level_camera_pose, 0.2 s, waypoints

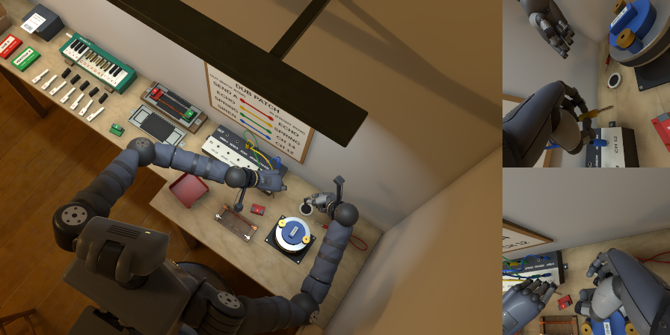R 226 1454 460, -77 59 24, 63 63 45, 13, tips 18 27 107, 18 66 108, 7 43 74, -10 40 66, -21 39 60. L 116 1528 531, 23 92 32, -97 18 19, 1, tips 18 -35 106, 19 -57 108, 7 -45 63, -10 -42 56, -22 -42 51. Base. Camera 1647, 2 93 37, 100 -2 0
R556864365423559524563563545013t500500500i500500500m500500500r500500500l500500500 L529882383523592532403518519001t500500500i500500500m500500500r500500500l500500500 B500500500

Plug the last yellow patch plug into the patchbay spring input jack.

L526876385532585542407520530000t501484491i503515490m499500501
